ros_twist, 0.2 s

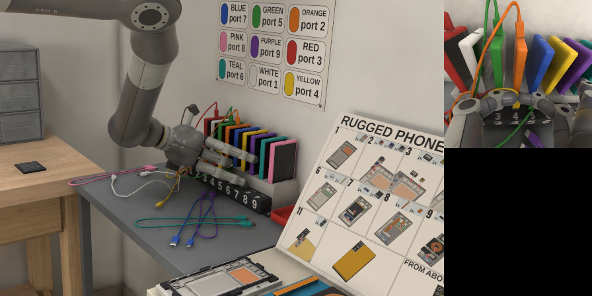R 763 -140 71, 82 -39 -43, -41 -91 7, 0, tips 0 -13 156, 30 114 165, 0 9 158, -30 103 172. Base. Camera -263 -810 473, 80 53 -29, 56 -83 4

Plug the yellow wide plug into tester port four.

twist: {linear: {x: 0.000, y: -0.003, z: -0.018}, angular: {x: 0.00, y: 0.00, z: 0.00}}
gripper: {position: 0.000}
thumb: {thumb_x: 0.000, thumb_y: -0.006, thumb_z: 0.003}
index: {index_x: 0.000, index_y: 0.018, index_z: -0.009}
middle: {middle_x: 0.000, middle_y: 0.000, middle_z: 0.000}
ring: {ring_x: 0.000, ring_y: 0.039, ring_z: -0.026}
cmd_vel: {linear: {x: 0.000, y: 0.000}, angular: {z: 0.00}}
